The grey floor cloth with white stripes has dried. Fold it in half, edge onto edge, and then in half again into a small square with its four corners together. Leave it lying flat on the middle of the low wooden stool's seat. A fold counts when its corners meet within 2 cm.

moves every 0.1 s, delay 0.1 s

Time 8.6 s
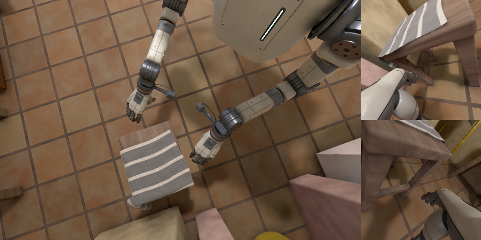C581 R460696292501600500440500420096t515488623i521606624m504606625r487607622l472604602e494640377 L517689254499600500560500580096t515512623i521394624m504394625r487393622l472396602e594642303

hold
Re492498502
Re480493505
R499499499e472490506
Re470488505
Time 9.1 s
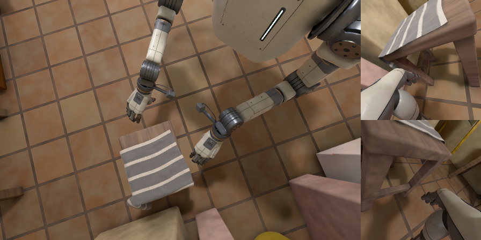C581 R460696292500600500440500420096t515488623i521606624m504606625r487607622l472604602e490639378 L517689254499600500560501580096t515512623i521394624m504394625r487393622l472396602e594642303

Re471488503
Re472487501
Re473486499
Re475485498
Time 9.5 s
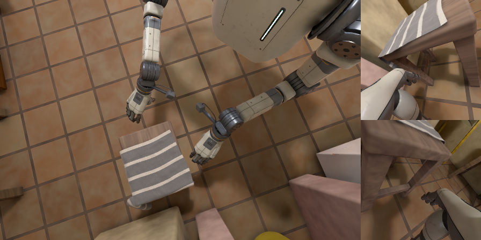C581 R460696292500600500440500420096t515488623i521606624m504606625r487607622l472604602e477633379 L517689254499600500560500580096t515512623i521394624m504394625r487393622l472396602e594642303

R501497500499500500500t500508501i500493501m500492500r500492500l500494503e479487498 L502500498501499500500t500492501i500507501m500508500r500508500l500506503
R505490503498502502500t500512501i500488501m500488500r500488500l500491505e490492504 L507498492503497502500t500489501i500512501m500512500r500512500l500509505
R510480505497503503500t500512501i500486501m500488500r500488500e500497510 L513496484505494504500t500488501i500513501m500512500r500512500
R516470508496505505500t500512500i500488500m500488500r500488500l501494503e508499515 L519494476508491505500t500488500i500512500m500512500r500512500l501506503
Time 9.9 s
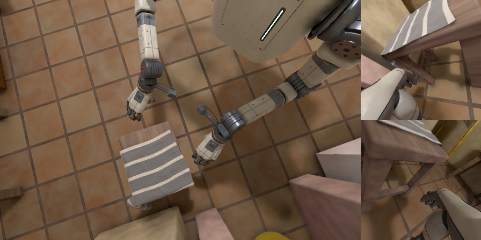C581 R461692293499600498439497421085t515497624i521596626m504597625r488597622l472598606e469628379 L519688252497600503557499582085t515503624i521404626m504403625r488402622l472402606e595642303

R519463507494506507500t500512500i500489500m500488500r500488500l501492503e512502514 L522493472510489506500t500488500i500511500m500512500r500512500l501508503
R521461504493507508500t500513500i500489500m500488500r500488500l501490502e516506509 L522492471510488507500t500487500i500511500m500512500r500512500l501510502
R522462500493508509500t500503500i500499500m500499500r500494500e520512501 L520493473511488508500t500497500i500501500m500501500r500506500
R523463494493509510500t500511500i500495500m500498500r500495500l500493500e525517491 L517493475511488508500t500488500i500505500m500502500r500505500l500507500
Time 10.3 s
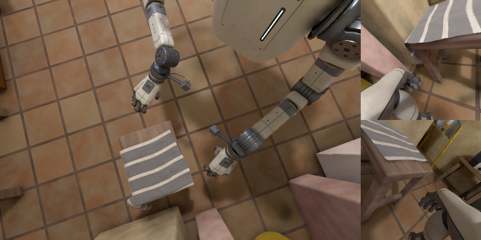C581 R470674295485598488432481429056t515512624i521582626m504583625r488583622l473586609e476630385 L529685239484597518542490590057t515489624i521418626m504417625r488417622l473414609e600640296

R524466488492510510500t500503500i500497500m500496500 L514494477511488507500t500497500m500504500
R525470484492509510500t500510499i500493499m500495499 L512495479511487507500t500490499i500507499m500505499
R526475481492509510500t500498500i500499500m500499500 L510496480511487507500t500502500i500501500m500501500
R526483477491510510500t500498500m500499500e529516466 L509496482511488507500m500501500
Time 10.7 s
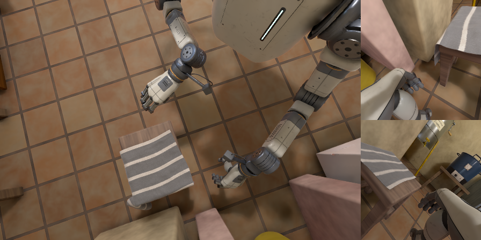C581 R479662289470594480427465441046t515518624i521578625m504580625r488580622l473582609e486637379 L533682231470591529528479594046t515482624i521422625m504420625r488420622l473418609e600640292

R524491473491510510500e522512461 L507497484511488507500
R521495467492509510500m500498500e520508457 L506498487511488507500
R516499466493507508500e520504460 L505499489511488508500
R512504469495505506500e517501468 L505499490511488508500
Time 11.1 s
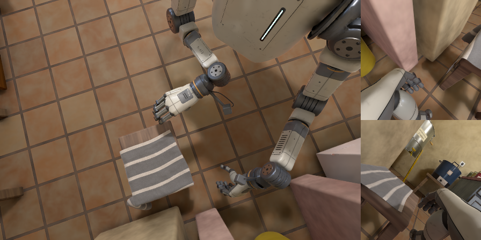C581 R488658276454585475426447457050t515515624i521579626m504580625r488580622l473582609e498643362 L535680225455581537514465593050t515486625i521420626m504420625r488420622l473418609e598639288

R508507474 L505500491511488507500
R504508483499501501500 L504500492511488507500
R502507490 L503500493511487507500
R501504496 L503501495511487507500
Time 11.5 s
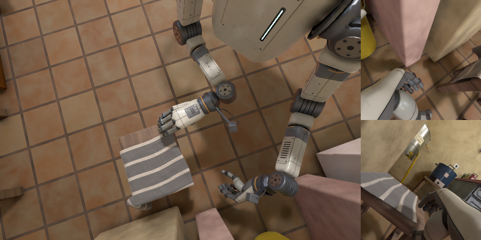C581 R491661266449582474427442463050t515515624i521579626m504579625r488580622l473582609e504643350 L537680221437566540501449586050t515486625i521420626m504420625r488420622l473418609e595640285

L502501497510489506500
L501501498508492505500
L501500498505494503500
hold
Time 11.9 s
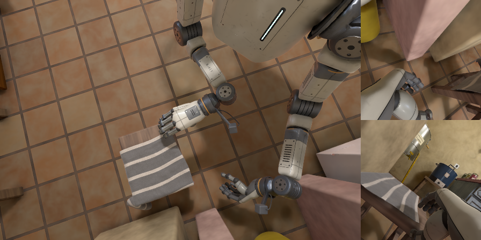C581 R491661266449582474427443462050t515515624i521579626m504579625r488580622l473582609e504643350 L537680219428557539494439579050t515486625i521420626m504420625r488420622l473418609e593640285

L500500500501499500500
hold
hold
R500501500
R499503500
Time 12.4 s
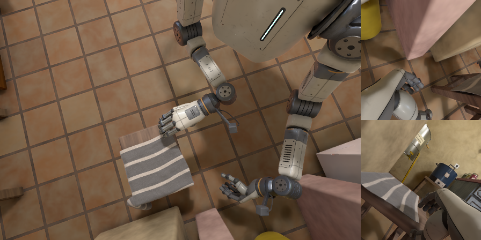C581 R491661266449582474427443462050t515515624i521579626m504579625r488580622l473582609e504643350 L537680219427556539493437578050t515486625i521420626m504420625r488420622l473418609e593640285

R499505499
R499505499
R499505499
R499506500
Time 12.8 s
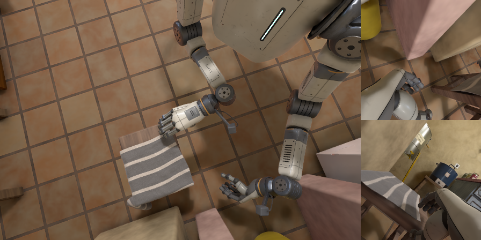C581 R491663266449582474427443462050t515515624i521579626m504579625r488580622l473582609e504643350 L537680219427556539493437578050t515486625i521420626m504420625r488420622l473418609e593640285

R499506500
R499504500
R499503500
R500504500
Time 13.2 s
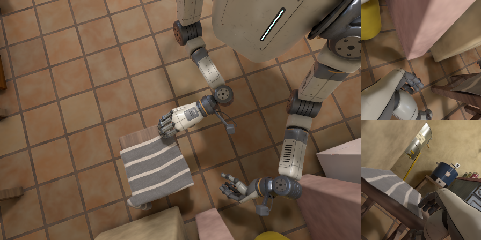C581 R490665266449582474427443462050t515515624i521579626m504579625r488580622l473582609e504643350 L537680219427556539493437578050t515486625i521420626m504420625r488420622l473418609e593640285

R500504500
R500503500
R500503500
R500503500
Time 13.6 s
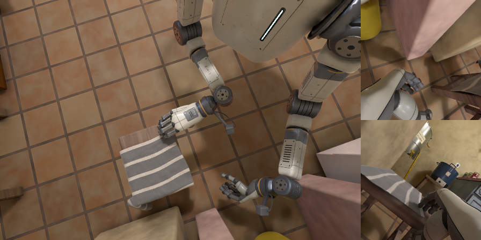C581 R490666266449582474427443462050t515515624i521579626m504579625r488580622l473582609e504643350 L537680219427556539493437578050t515486625i521420626m504420625r488420622l473418609e593640285

R500503500
R500504500
R500504500
R500500500
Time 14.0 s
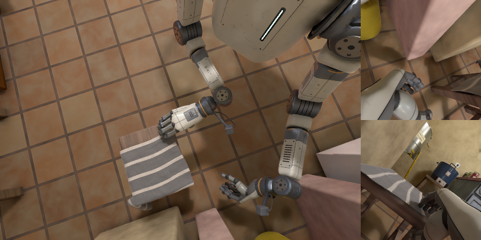C581 R490667266449582473427442463050t515515624i521580626m504580625r488580622l473582609e504643350 L537680219427556539493437578050t515486625i521420626m504420625r488420622l473418609e593640285

Ri500499500
hold
R500500500
hold
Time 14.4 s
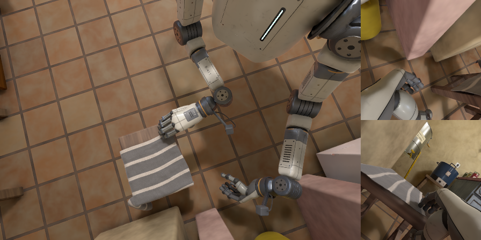C581 R490667266449582474427442462050t515515624i521580626m504580625r488580622l473582609e504643350 L537680219427556539493437578050t515486625i521420626m504420625r488420622l473418609e593640285

Rm500499500
R501500500
R503501501i500498499
R506501502
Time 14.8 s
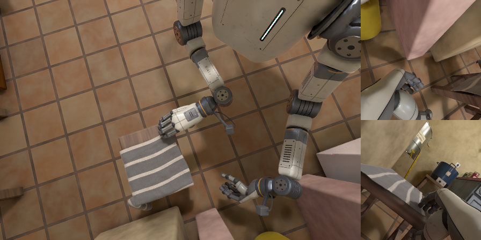C581 R490667266449582474427443462050t515515624i521580626m504580625r488580622l473582609e504643350 L537680219427556539493437578050t515486625i521420626m504420625r488420622l473418609e593640285

R509501503i500499500
R511501504
R512501505m500498500
R513500505
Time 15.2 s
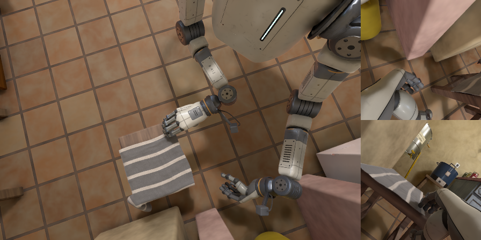C581 R494667267449582474427442462050t515515624i521580625m504580625r488580622l473582609e506643351 L537680219427556539493437578050t515486625i521420626m504420625r488420622l473418609e593640285

R513500504e503500500
R510501504e500500499
R505501502e499500499
Rm500497500
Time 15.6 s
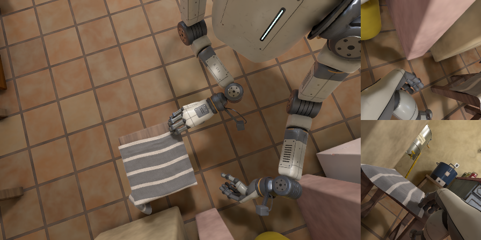C581 R499667269449582473427442463050t515515624i521579625m504580625r488580622l473582609e508643351 L537680219427556539493437578050t515486625i521420626m504420625r488420622l473418609e593640285

hold
hold
hold
hold
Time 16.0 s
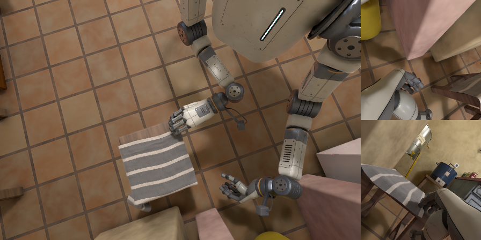C581 R499667269449582474427442463050t515515624i521579625m504580626r488580622l473582609e508643351 L537680219427556539493437578050t515486625i521420626m504420625r488420622l473418609e593640285

hold
Rm500496499
hold
hold
